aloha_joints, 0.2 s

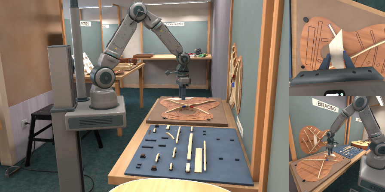R joints -19 27 -14 115 11 40 -5, 503 55 104, -1 1 -100, -4 100 1, 41. Torso joints 564. Base. Camera 134 -1399 482, 10 97 -24, 99 -11 -3
[-0.326, 0.472, -0.253, 2.012, 0.195, 0.692, -0.092, 0.37, 0.564, 0.000, 0.000, 0.000]

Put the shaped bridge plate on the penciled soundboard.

[-0.439, 0.553, -0.298, 1.884, 0.247, 0.751, 0.094, 0.32, 0.564, 0.000, 0.000, 0.000]
